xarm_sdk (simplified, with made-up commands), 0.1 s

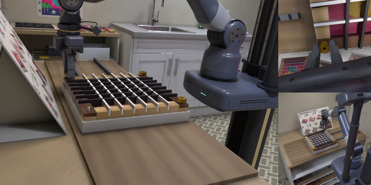R 646 17 82, 0 0 -100, -24 97 0, 23. Base. Camera 740 858 329, -35 -87 -34, -94 34 9
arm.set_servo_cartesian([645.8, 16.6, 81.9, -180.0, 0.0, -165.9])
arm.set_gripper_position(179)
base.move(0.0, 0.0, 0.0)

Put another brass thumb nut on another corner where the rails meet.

arm.set_servo_cartesian([645.4, 16.8, 80.0, -179.9, 0.0, -165.9])
arm.set_gripper_position(257)
base.move(0.1, 0.0, 0.0)
